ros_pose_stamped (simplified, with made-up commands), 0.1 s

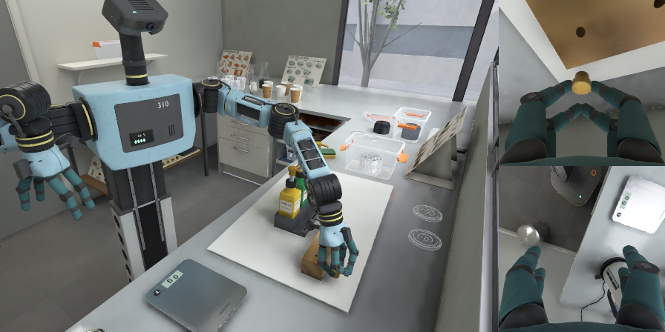R 281 -302 302, 0 0 -100, 83 56 0, 112, tips 19 -66 131, 19 66 131, -19 66 131, -19 -66 131. L 672 212 75, 38 -1 -93, 3 100 0, 20, tips 18 17 130, 19 -19 131, -19 -5 126, -19 5 126. Base. Camera 955 -351 667, -67 59 -45, 66 76 0
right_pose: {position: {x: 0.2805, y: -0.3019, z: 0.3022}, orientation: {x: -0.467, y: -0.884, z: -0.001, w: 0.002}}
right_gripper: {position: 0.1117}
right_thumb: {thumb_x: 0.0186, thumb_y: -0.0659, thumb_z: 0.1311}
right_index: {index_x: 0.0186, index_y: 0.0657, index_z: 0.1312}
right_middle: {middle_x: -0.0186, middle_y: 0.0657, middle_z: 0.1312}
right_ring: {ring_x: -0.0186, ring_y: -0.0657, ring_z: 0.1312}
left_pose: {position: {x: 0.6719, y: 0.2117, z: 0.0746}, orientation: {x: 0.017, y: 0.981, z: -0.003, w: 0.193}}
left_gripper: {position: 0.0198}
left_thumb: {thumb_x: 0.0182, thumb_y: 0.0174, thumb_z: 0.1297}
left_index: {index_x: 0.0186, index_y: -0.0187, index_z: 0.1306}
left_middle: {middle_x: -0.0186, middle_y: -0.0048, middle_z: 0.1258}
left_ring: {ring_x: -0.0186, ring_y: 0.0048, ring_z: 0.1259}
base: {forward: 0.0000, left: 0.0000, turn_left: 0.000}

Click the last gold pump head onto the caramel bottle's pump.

right_pose: {position: {x: 0.2801, y: -0.3015, z: 0.3025}, orientation: {x: -0.467, y: -0.884, z: 0.000, w: 0.001}}
left_pose: {position: {x: 0.6492, y: 0.2561, z: 0.1137}, orientation: {x: 0.053, y: 0.980, z: -0.014, w: 0.190}}
left_gripper: {position: 0.0050}
left_thumb: {thumb_x: 0.0183, thumb_y: -0.0115, thumb_z: 0.1147}
left_index: {index_x: 0.0186, index_y: 0.0244, index_z: 0.1015}
left_middle: {middle_x: -0.0186, middle_y: 0.0228, middle_z: 0.1055}
left_ring: {ring_x: -0.0186, ring_y: -0.0227, ring_z: 0.1044}
base: {forward: -0.0001, left: 0.0002, turn_left: 0.000}
